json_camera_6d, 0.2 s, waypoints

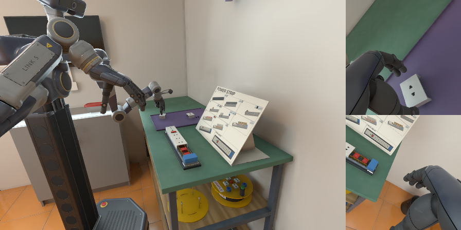R -155 -22 525, 6 94 33, 98 -12 15, 96, tips 15 -12 123, 21 106 124, 4 106 125, -13 107 122, -28 104 102. L -82 -27 1302, 7 94 33, -8 33 -94, 67, tips 15 -6 124, 23 -87 125, 6 -88 126, -10 -40 66, -22 -39 60. Base. Camera 454, -6 -94 -33
{"right": {"position": [-0.155, -0.022, 0.525], "rotation": [-0.177, -0.312, 0.933, 0.982, -0.118, 0.146], "gripper": 0.096, "thumb": [0.015, -0.012, 0.123], "index": [0.021, 0.106, 0.124], "middle": [0.004, 0.106, 0.125], "ring": [-0.013, 0.107, 0.122], "little": [-0.028, 0.104, 0.102]}, "left": {"position": [-0.082, -0.027, 1.302], "rotation": [0.994, -0.040, -0.097, -0.079, 0.331, -0.940], "gripper": 0.067, "thumb": [0.015, -0.006, 0.124], "index": [0.023, -0.087, 0.125], "middle": [0.006, -0.088, 0.126], "ring": [-0.010, -0.040, 0.066], "little": [-0.022, -0.039, 0.060]}, "base": [0.000, 0.000, 0.000]}

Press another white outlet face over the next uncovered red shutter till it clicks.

{"right": {"position": [-0.155, -0.022, 0.525], "rotation": [-0.176, -0.312, 0.933, 0.982, -0.118, 0.146], "gripper": 0.096, "thumb": [0.015, -0.012, 0.123], "index": [0.021, 0.106, 0.124], "middle": [0.004, 0.106, 0.125], "ring": [-0.013, 0.107, 0.122], "little": [-0.028, 0.104, 0.102]}, "left": {"position": [-0.081, -0.023, 1.303], "rotation": [0.994, -0.039, -0.097, -0.079, 0.330, -0.941], "gripper": 0.067, "thumb": [0.015, -0.005, 0.124], "index": [0.023, -0.087, 0.125], "middle": [0.006, -0.088, 0.125], "ring": [-0.010, -0.041, 0.065], "little": [-0.021, -0.039, 0.060]}, "base": [0.000, 0.000, 0.000]}
